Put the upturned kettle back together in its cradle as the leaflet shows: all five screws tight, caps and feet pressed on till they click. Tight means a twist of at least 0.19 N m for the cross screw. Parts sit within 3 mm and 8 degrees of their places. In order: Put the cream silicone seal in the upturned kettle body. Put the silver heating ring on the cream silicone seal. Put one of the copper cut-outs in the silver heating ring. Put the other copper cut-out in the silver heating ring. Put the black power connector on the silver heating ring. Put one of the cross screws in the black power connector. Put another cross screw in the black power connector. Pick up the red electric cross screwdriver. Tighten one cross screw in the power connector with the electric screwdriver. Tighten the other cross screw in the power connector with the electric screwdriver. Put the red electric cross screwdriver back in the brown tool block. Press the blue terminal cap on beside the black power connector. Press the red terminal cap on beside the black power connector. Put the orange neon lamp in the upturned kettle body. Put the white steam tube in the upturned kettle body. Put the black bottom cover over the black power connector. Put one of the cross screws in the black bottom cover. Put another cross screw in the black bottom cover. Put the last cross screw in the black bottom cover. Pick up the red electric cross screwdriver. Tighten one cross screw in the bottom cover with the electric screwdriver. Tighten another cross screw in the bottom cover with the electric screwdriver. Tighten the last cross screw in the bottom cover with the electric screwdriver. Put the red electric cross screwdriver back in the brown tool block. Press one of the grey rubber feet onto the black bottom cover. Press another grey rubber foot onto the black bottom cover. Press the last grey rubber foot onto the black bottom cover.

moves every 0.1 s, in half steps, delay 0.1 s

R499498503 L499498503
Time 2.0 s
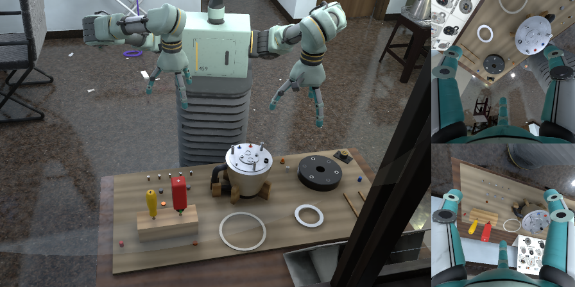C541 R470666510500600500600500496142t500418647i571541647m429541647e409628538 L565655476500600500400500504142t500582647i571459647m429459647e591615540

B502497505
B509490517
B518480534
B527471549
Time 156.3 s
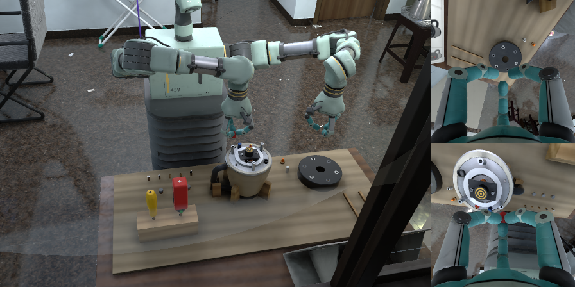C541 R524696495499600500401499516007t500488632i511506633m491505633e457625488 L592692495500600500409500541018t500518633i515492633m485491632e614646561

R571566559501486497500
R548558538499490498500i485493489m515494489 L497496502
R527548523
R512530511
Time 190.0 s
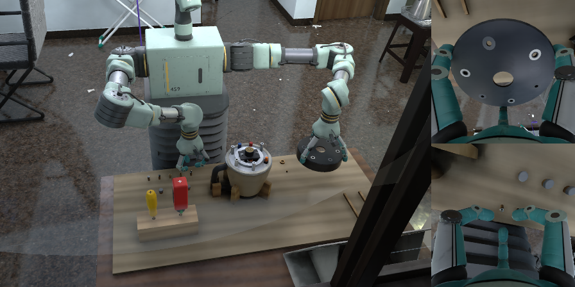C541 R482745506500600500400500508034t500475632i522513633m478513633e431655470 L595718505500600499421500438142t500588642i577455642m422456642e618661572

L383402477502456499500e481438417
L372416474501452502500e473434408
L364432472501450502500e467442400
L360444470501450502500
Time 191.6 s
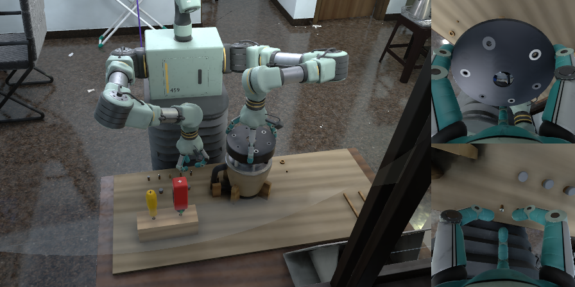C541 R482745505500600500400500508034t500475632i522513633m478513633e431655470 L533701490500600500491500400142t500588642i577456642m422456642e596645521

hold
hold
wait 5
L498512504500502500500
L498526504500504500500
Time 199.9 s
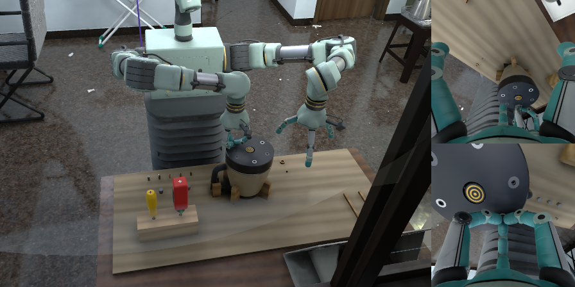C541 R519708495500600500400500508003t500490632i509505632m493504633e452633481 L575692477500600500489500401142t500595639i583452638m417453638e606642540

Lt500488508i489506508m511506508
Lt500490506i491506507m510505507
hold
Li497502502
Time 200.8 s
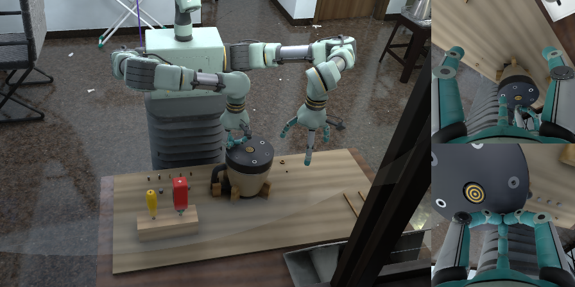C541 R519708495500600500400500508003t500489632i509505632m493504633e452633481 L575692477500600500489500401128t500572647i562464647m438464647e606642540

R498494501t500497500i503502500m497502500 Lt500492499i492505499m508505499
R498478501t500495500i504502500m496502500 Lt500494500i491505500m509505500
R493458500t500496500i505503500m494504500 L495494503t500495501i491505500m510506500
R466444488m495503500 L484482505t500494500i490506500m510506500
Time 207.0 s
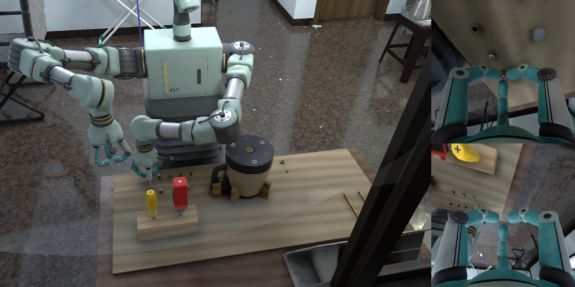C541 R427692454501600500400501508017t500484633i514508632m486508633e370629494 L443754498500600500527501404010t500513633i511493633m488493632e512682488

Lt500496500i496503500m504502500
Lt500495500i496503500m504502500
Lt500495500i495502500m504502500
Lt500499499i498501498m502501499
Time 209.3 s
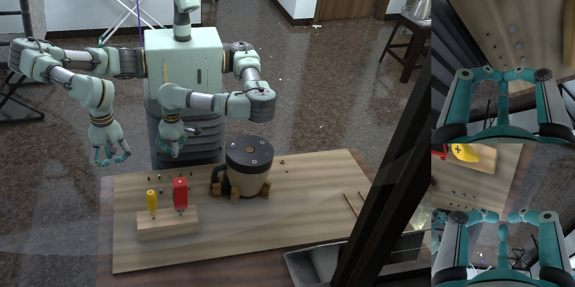C541 R427692453501600500400501508017t500484633i514508632m486508633e370629495 L475718498499600500527500404003t500510632i508496632m491495632e545657488

L639436502
L640438504
L640440504
L641444503
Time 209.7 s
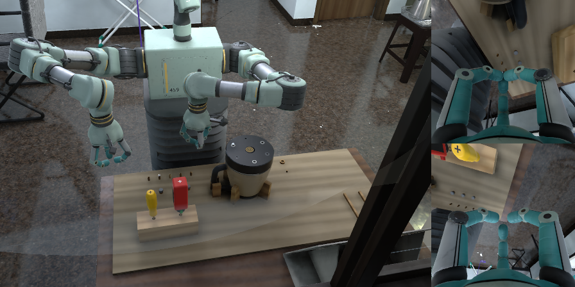C541 R427692453501600500400501508017t500484633i514508632m486508633e370629495 L494710499499600500527500404003t500510632i508496632m491495632e567650497

L641448503
L643452502
L644456503
L644462503
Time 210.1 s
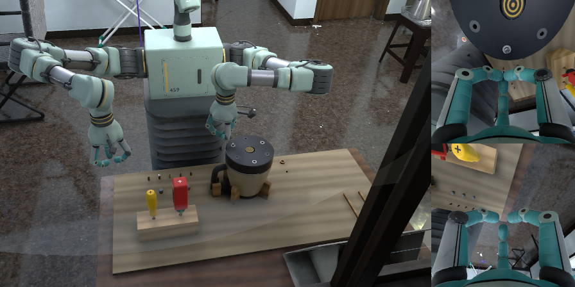C541 R427692454501600500400501508017t500484633i514508632m486508633e370629495 L519701499499600500527500404003t500510632i508496632m491495632e588646512

L642472505
L628488504
L609506504
L577520501
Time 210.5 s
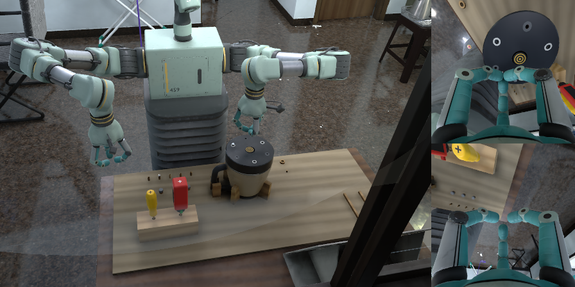C541 R428692454501600500400500508017t500484633i514508632m486508633e370629495 L538698500499600500527501404003t500510632i508496632m491495632e603647530

L546526502
L520522502
L507512503
L501504502499500498500
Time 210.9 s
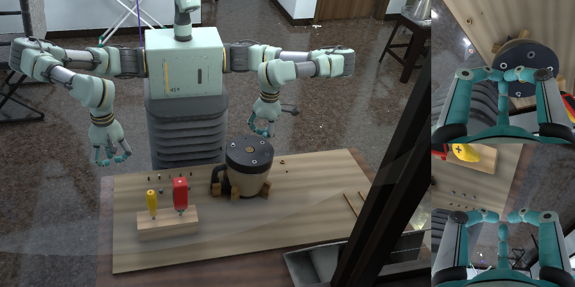C541 R428692454500600500400500508017t500484633i514508632m486508633e370629494 L545702500499600501527501404003t500510632i508496632m491495632e606649535

hold
hold
hold
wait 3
L497498502
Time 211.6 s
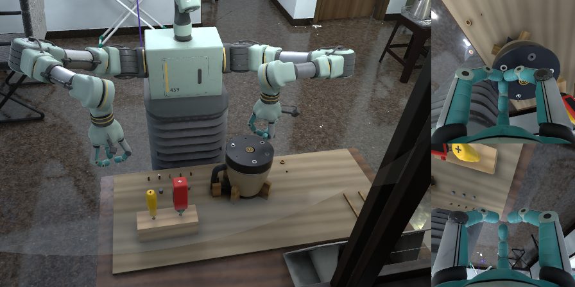C541 R428692454500600500400500508017t500484633i514508632m486508633e370629495 L546702500500600500527500404003t500510632i508496632m491495632e606649535

hold
hold
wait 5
L498504501
L498512501
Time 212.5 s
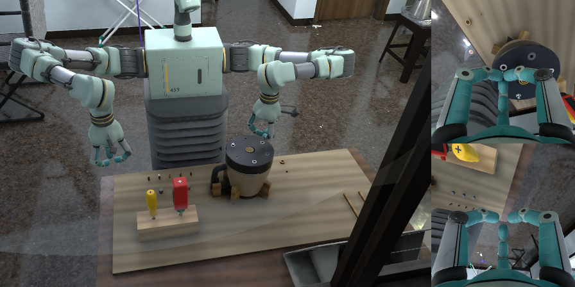C541 R428692454500600500400500508017t500484633i514508632m486508633e370629495 L545703500500600500527500404003t500510632i508496632m491495632e606649534

L498518501
L498520501
L498520501
L499518503
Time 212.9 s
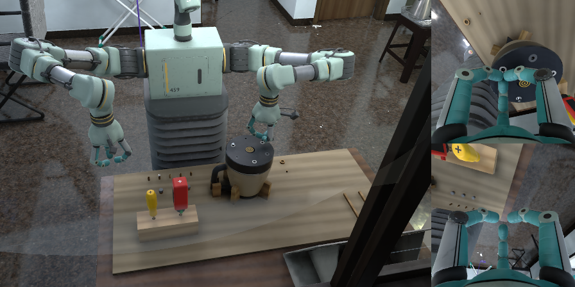C541 R428692454500600500400500508017t500484633i514508632m486508633e370629495 L545706499500600500527500404003t500510632i508496632m491495632e606651534

L499518503
L499516503
L499512503
hold
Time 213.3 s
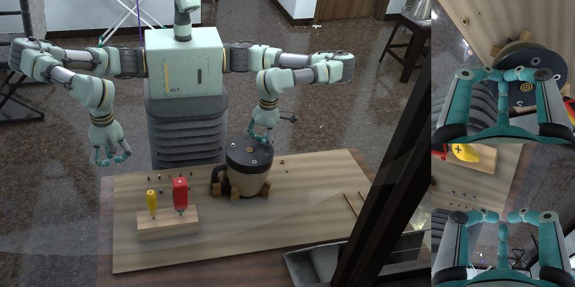C541 R428692454500600500400500508017t500484633i514508632m486508633e370629495 L545709500500600500527500404003t500510632i508496632m491495632e606653534

hold
hold
R507512515t500491500i507504500m493504500 Lt500498499i497502498m503502498
R516528530 Lt500499500i499500500m501500500
R530554555i506503500 Lt500502500i501499500m499499500
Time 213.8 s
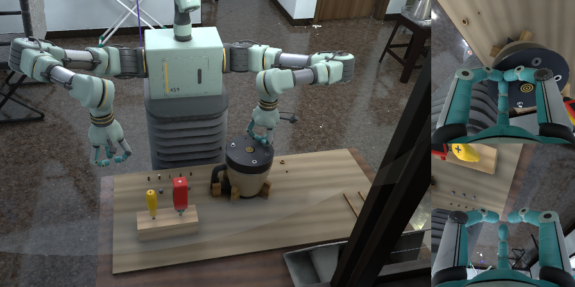C541 R428692454500600500400500508025t500479633i517510632m483510632e370629494 L545709500500600500527500404003t500510632i508496632m491495632e606653534

R539574573 L498496501t500503500i503498500m497498500
R548590588 L498482501t500505500i504498500m496498500
R551598596500500500500 L503462501t500505500i505497500m495497500
R555602598m499500500 L525442498
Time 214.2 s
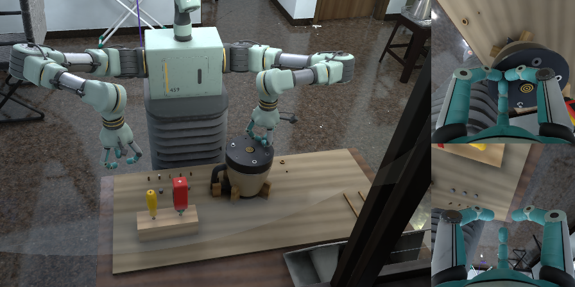C541 R434704465500600500400500508034t500475633i521512632m479512633e370635491 L545708500500600500527500404010t500514632i511494632m488494632e606652534

R553604599 L553434497
R554604601e548550448 L587440495m499499501
R556604600 L611452492
R555606598 L627464488
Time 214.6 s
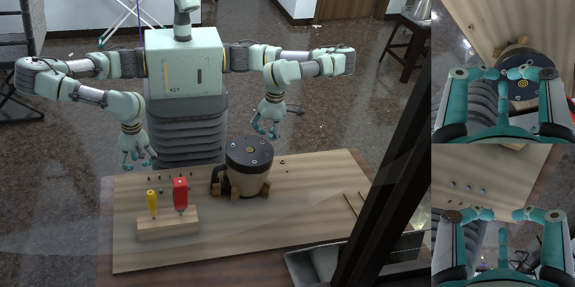C541 R443723482499600500400499508034t500475633i522512632m478512633e376642484 L555698499500600500527500404016t500516632i514492632m485491633e610649543

R552604593 L635470488
R545598585 L635474488
R538586571 L628476490
R527568554 L614480489
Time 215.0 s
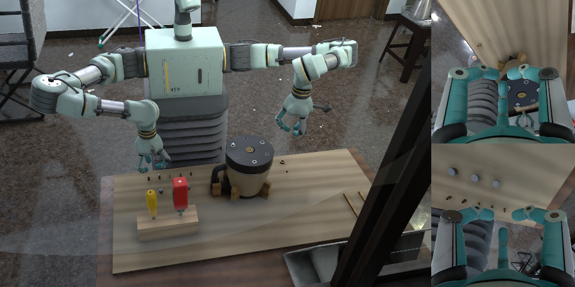C541 R450737494499600500400499508034t500475633i522512632m478512633e389654475 L574694497499600500527500404017t500516632i514492632m485491633e614650555

R518550536 L597484493
R509530522 L574486493
L553490497
L529492498
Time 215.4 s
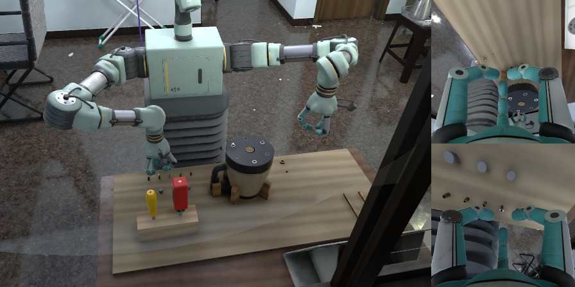C541 R453745500500600500400500508034t500475633i522512632m478512633e394660472 L589692496499600500527500404017t500516632i514492632m485491633e615650559

hold
hold
hold
hold
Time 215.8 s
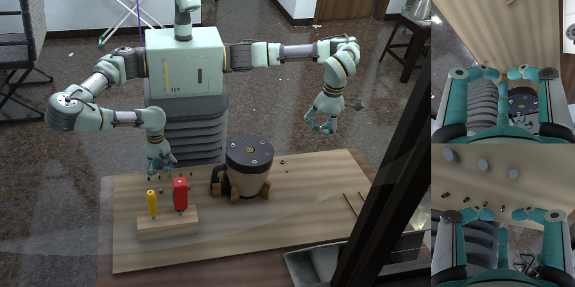C541 R453745500500600500400500508034t500475633i522512632m478512633e394661472 L592692495500600500527500404017t500516632i514492632m485491633e615650560

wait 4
R494500499 L497496502
R493500500
hold
hold
hold
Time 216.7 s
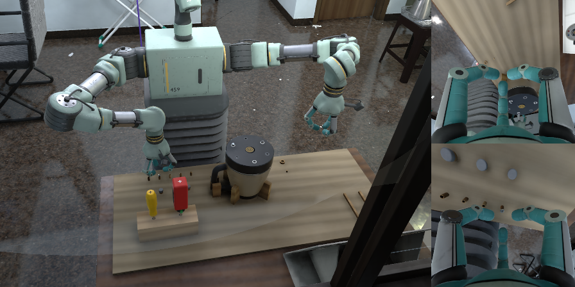C541 R452746499500600500400500508034t500475633i522512632m478512633e393661473 L592692495500600500527500404017t500516632i514492632m485491633e615650560

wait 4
R502518503t500505500i496498500m505498500
R503536505
R503548505t500505500i496498500m504498500
R500544504t500504500i496498500m504497500
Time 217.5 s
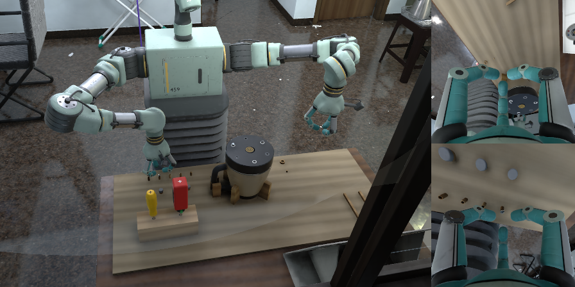C541 R453749500500600500400500508026t500479633i518511632m482511633e394664472 L592692496500600500527500404017t500516632i514492632m485491633e615650560

R499530503i496498500m504497500
Rt500503500i496498500m504497500 L497496502
Rt500504500i496497500m505497500
Rt500504500i496497500m505498500
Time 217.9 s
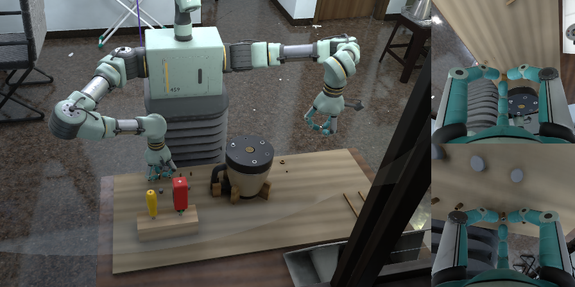C541 R453754500500600500400500508017t500483633i514508633m486508633e395667472 L592692495500600500527500404017t500516632i514492632m485491633e615650560

Rt500505500i496497500m505498500
Rt500505500i496498500m505497500
Rt500505500i495498500m505497500
Rt500505500i499500500m501499500
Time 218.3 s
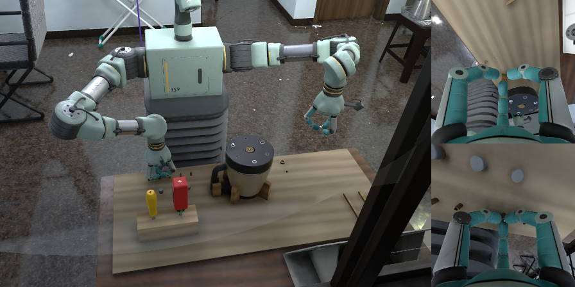C541 R453754500500600500400500508005t500489633i510505633m492505633e395667472 L592692495500600500527500404017t500516632i514492632m485491633e615650560

Rt500501498i498499498m502499497
Rt500503497i495497496m505497495
Rt500502497
Rm505498497
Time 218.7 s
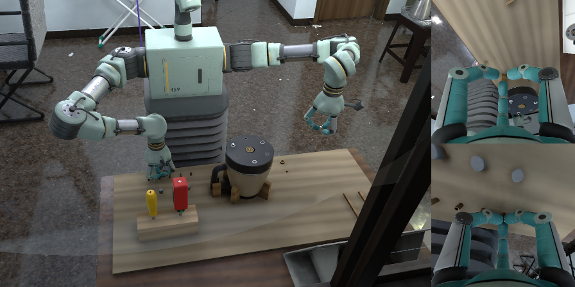C541 R453754500500600500400500508003t500491632i509505632m492504632e395667472 L592692495500600500527500404017t500516632i514492632m485491633e615650560

hold
hold
R498484501t500502499
R498466501
R498432501e494442506
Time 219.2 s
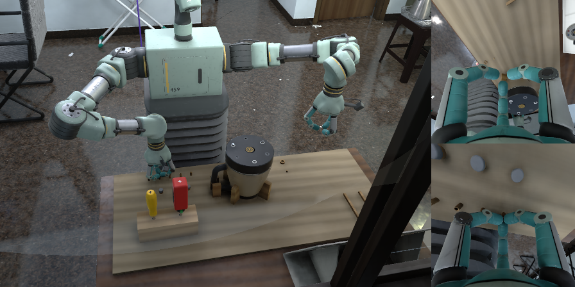C541 R453752500500600500400500508003t500490632i509505632m492504632e395666472 L592692495500600500527500404017t500516632i514492632m485491633e615650560

R501404502i494497496m505498497e492420510
R518384495e506404510
R540378489
R568384481t500503498
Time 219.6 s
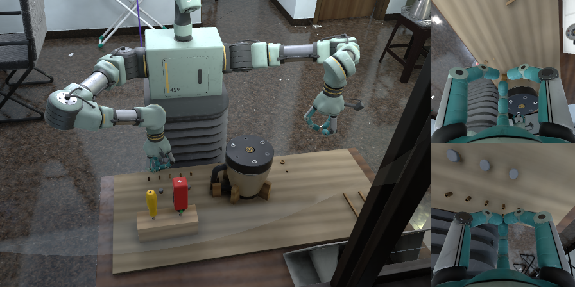C541 R455737499500600500400500508003t500490632i509505632m492504632e395653473 L592692495500600500527500404017t500516632i514492632m485491633e615650560

R589396472500500500500i493497495m506498496
R605408467i494498496
R613418466m505498497
R620426465
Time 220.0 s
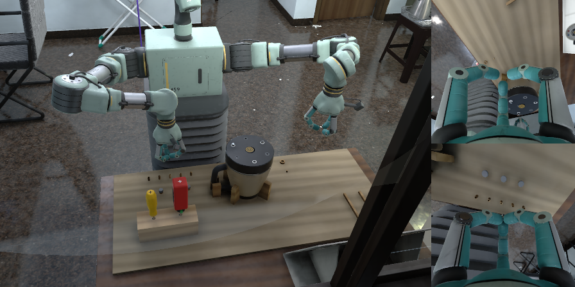C541 R470721494500600500400500508003t500490632i509505632m493504632e407642473 L592692495500600500527500404017t500516632i514492632m485491633e615650560

R621432464
R625436461
R625440461
R629442461
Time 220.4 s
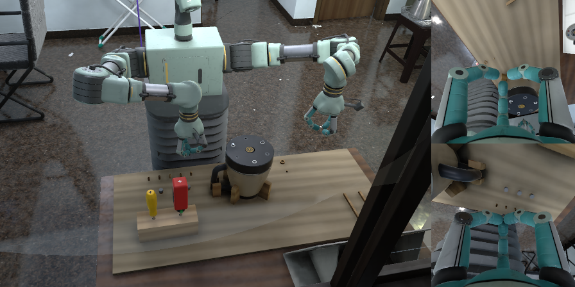C541 R490711489500600500400500508003t500490632i509505632m493505633e423637474 L592692495500600500527500404017t500516632i514492632m485491633e615650560

R629448461
R631452460
R631456460
R631460460
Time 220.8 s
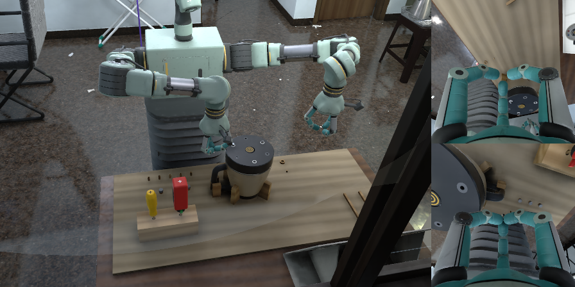C541 R511704483499600500400499508003t500490632i509505632m493505633e441634478 L592692495500600500527500404017t500516632i514492632m485491633e615650560

R627468462i493497495m506498496
R615478465m507497496
R599490470t500504497i492496494m507497495
R572502478
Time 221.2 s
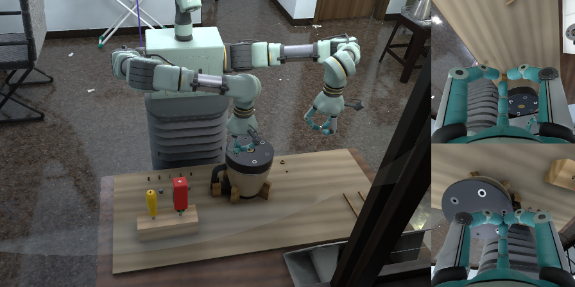C541 R528700478499600501400499508003t500490632i509505632m493505633e460634484 L592692495500600500527500404017t500516632i514492632m485491633e615650560

R545512486
R523512492t500503498i492497495
Rt500502499i494498496m505498497
hold
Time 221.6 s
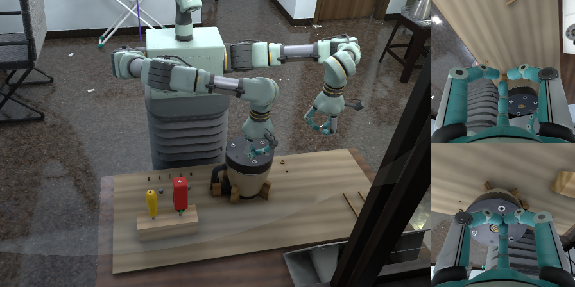C541 R536702475500600500400500508003t500490632i509505632m493504633e466637487 L592692495500600500527500404017t500516632i514492632m485491633e615650559

hold
Rm505498496
hold
hold
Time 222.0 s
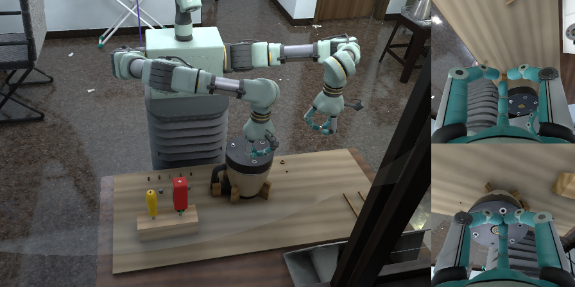C541 R536702475500600500400500508003t500490632i509505632m493504633e467637487 L592692495500600500527500404017t500516632i514492632m485491633e615650560

R498504504
R496510505
R496516505
R496518505
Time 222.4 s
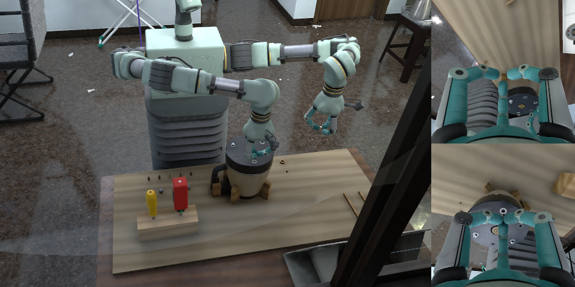C541 R536703475500600500400500508003t500490632i509505632m493504633e466638487 L592692495500600500527500404017t500516632i514492632m485491633e615650560

R497518502
R497518502
R497518502
R498516504
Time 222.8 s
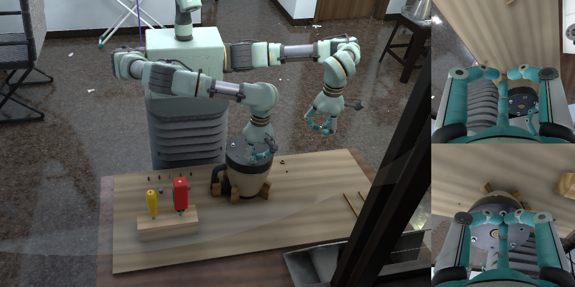C541 R536707475500600500400500508003t500490632i509505632m493505633e466640486 L592692495500600500527500404017t500516632i514492632m485491633e615650560

R497512502
hold
hold
Rt500503498i493497495m506498496
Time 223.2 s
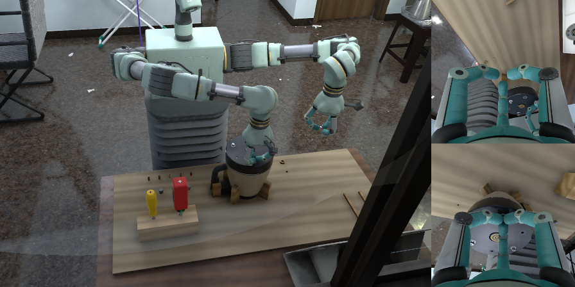C541 R536708475500600500400500508003t500490632i509505632m493505632e466641485 L592692496500600500527500404017t500516632i514492632m485491633e615650560

Ri492497494m506497496
Rt500504498m507497496
Rm507497495 Lt500500501i501499501
Lt500508507i507496507m494497506
Lt500523514i524486516m476487515
Lt500547515i542475515m458476515
Lt500554507i543475507m457475507
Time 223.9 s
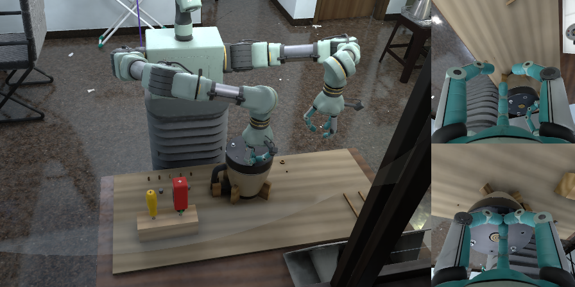C541 R536708475500600500400500508003t500490632i509505632m493505632e466641485 L592692495500600500527500404088t500552649i545474650m455474650e615650559

Lt500539500i534480499m466480499
Lt500520497
hold
Lt500502499
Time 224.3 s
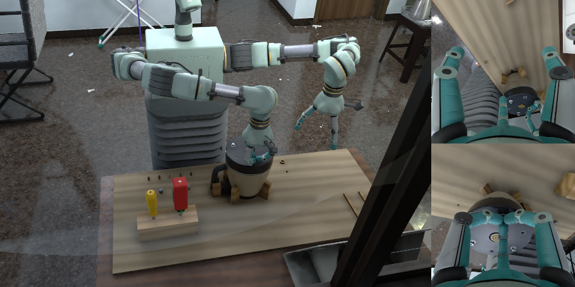C541 R536708475500600500400500508003t500490632i509505632m493505632e466641485 L592692495500600500527500404142t500582647i570459647m430459647e615650559

Rt500503498i494497495m505497496 Lt500494499i497502499m503502499
R498500504t500501500i498499499m502499499 Lt500487500i490506500m510506500
R498498504t500499500i501500500m499500500 L496496500t500487500m510505500
Rt500498500i502501500m498501500 L488496496500506500500t500491499i491505499m509505499
